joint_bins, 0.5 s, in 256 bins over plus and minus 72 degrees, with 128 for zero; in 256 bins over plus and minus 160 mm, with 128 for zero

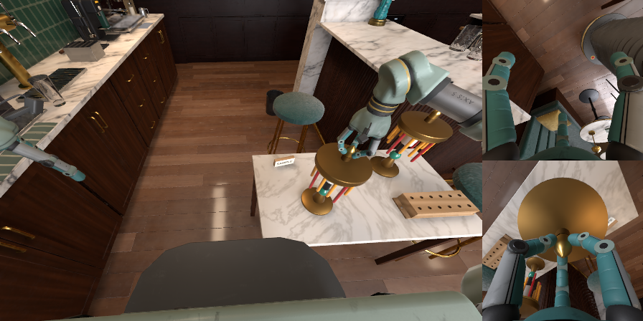R joints 83 62 -75 101 -134 123 157, 473 -377 345, 0 0 -100, 95 32 0, 21, tips 0 -18 146, 16 9 146, -16 9 146. L joints 137 78 -114 122 -117 131 -92, 334 399 461, 0 0 -100, 0 -100 0, 142, tips 0 82 147, 71 -41 147, -71 -41 147. Torso joints 468. Base. Camera 102 -5 760, 64 -4 -76, -6 -100 0

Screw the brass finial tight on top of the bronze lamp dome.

128 128 128 128 128 128 128 55 128 112 133 147 137 136 110 138 136 128 128 128 128 128 128 128 255 128 128 128 128 128 128 128 128 128 128 128 128 128
